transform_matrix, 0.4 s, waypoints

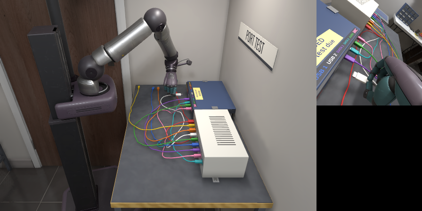R 483 83 57, 3 -4 -100, -35 -94 3, 0, tips 17 38 106, 19 52 107, 7 45 62, -10 43 56, -22 42 51. Base. Camera 104 -1018 710, 21 82 -52, 97 -26 -1
matrix: 0.938 -0.345 0.032 0.483 -0.344 -0.938 -0.043 0.083 0.044 0.030 -0.999 0.057; gripper: 0.000; thumb: 0.017 0.038 0.106; index: 0.019 0.052 0.107; middle: 0.007 0.045 0.062; ring: -0.010 0.043 0.056; little: -0.022 0.042 0.051
base: 0.000 0.000 0.000

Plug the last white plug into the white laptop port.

matrix: 0.928 -0.371 0.028 0.500 -0.369 -0.928 -0.044 0.073 0.043 0.030 -0.999 0.050; thumb: 0.019 0.048 0.100; index: 0.021 0.044 0.102; ring: -0.010 0.043 0.055; little: -0.021 0.041 0.051
